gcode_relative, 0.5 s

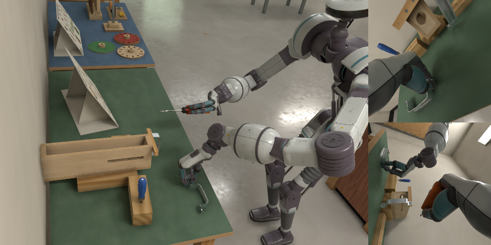R 704 -30 999, 98 16 -14, -7 85 52, 36, tips 26 30 154, 30 87 155, 5 85 154. L 764 257 824, -2 25 -97, -100 -6 0, 0, tips 26 -48 153, 26 -69 155, 9 -56 79. Base. Camera 1146 1197 1888, -26 -76 -60, -97 23 13

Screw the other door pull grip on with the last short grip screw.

T1 G91 G1 X0.0 Y0.0 Z0.0 A0.0 B0.0 C0.0 S20.3
T2 G91 G1 X0.0 Y0.0 Z0.0 A0.0 B0.0 C0.0 S8.0
T2 M100 (thumb) -4.0 9.9 0.8
T2 M100 (index) -1.5 -10.5 -0.6
T2 M100 (middle) 0.0 1.9 11.3
